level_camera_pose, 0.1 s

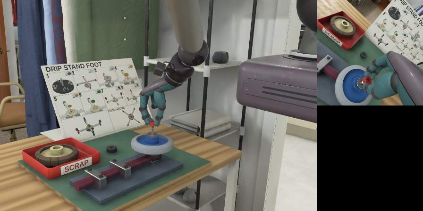R -9 289 891, 0 100 0, -78 0 62, 12, tips 14 33 125, 24 59 125, 6 60 125, -10 43 56, -22 42 51. Camera 447, 1 26 96, 100 -3 0
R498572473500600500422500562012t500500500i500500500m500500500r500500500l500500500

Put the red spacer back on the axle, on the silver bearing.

R498573473500600500422500562000t501512497i499494498m500494497l501499500
